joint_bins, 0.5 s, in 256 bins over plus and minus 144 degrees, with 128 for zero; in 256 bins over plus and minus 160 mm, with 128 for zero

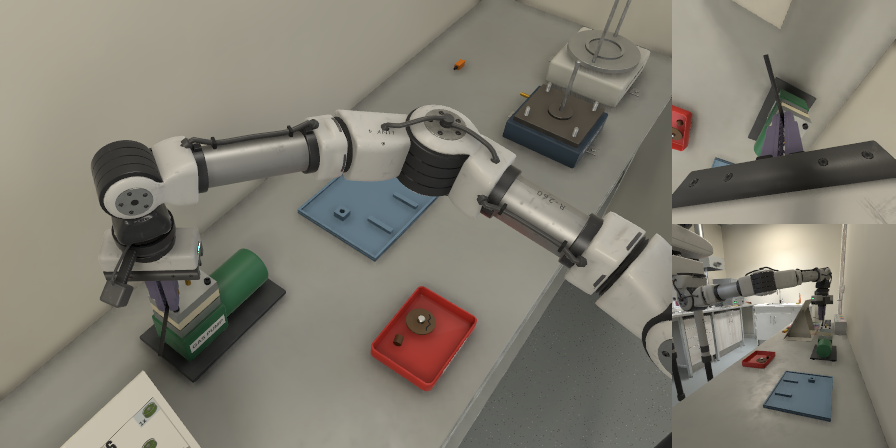R joints 9 98 -86 66 96 -98 -69, 814 261 173, 0 -1 -100, 80 60 -1, 4. Torso joints 612. Base. Camera 379 533 866, 36 -55 -75, -82 -57 3

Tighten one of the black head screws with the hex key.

129 128 128 129 128 128 129 0 128 128 128 128
